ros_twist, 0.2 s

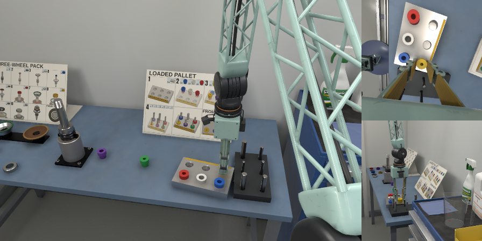R 210 -587 72, -1 0 -100, 0 -100 0, 37. Base. Camera 216 220 816, 16 -81 -56, -98 -17 -2

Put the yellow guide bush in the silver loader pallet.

twist: {linear: {x: 0.001, y: -0.002, z: -0.024}, angular: {x: 0.00, y: 0.00, z: 0.00}}
gripper: {position: 0.029}
cmd_vel: {linear: {x: 0.000, y: 0.000}, angular: {z: 0.00}}
